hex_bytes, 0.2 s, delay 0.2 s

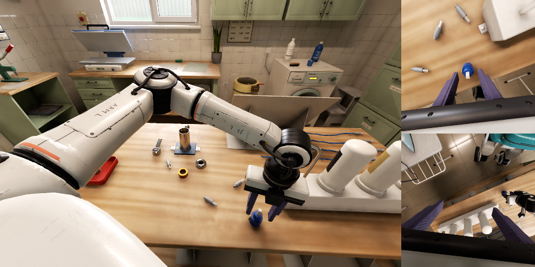R 420 51 44, 0 100 0, -82 0 58, 128. L 174 464 216, 0 100 0, 95 0 -31, 51. Head 35 38. Camera 531, 0 62 79, 100 0 0

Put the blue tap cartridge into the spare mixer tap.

800800800800800800000800800800800800800EAD800800
